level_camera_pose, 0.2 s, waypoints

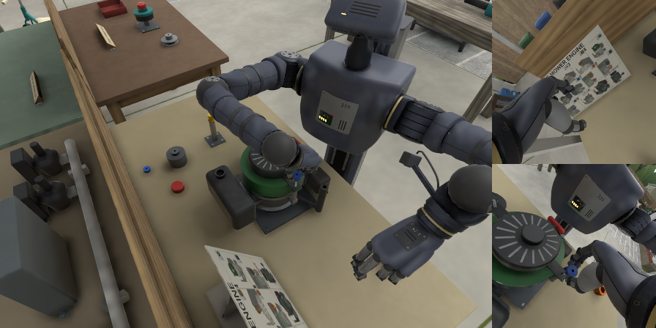R 111 646 505, 0 100 0, 70 0 71, 19, tips 15 29 124, 24 63 125, 6 64 125, -10 43 56, -22 42 51. L 226 567 223, 0 100 0, 91 0 42, 58, tips 15 -10 125, 24 -83 126, 6 -83 125, -10 -40 66, -22 -39 60. Base. Camera 1639, -3 76 65, 100 4 0
R528662376500600500570500571019t500500500i500500500m500500500r500500500l500500500 L557642306500600500591500542058t500500500i500500500m500500500r500500500l500500500 B500500500

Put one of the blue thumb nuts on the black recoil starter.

R528667376500600500570500571005t502515495i499493498m500493497 L556642306500600500590500543058t500500499m500499500
